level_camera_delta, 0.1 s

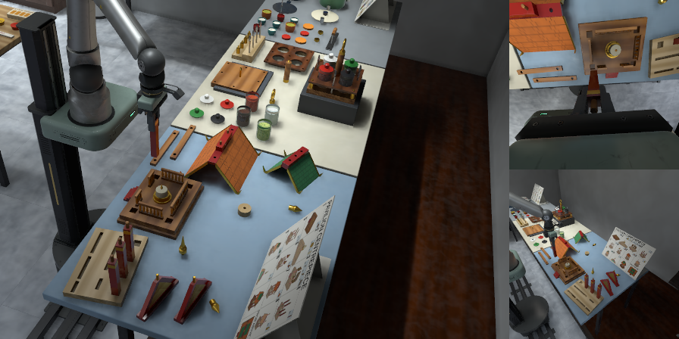R -216 1019 1327, 0 100 0, -28 0 -96, 19. Base. Camera 2149, 6 66 75, 100 -10 0

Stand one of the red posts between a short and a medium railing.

R501545506501500500481
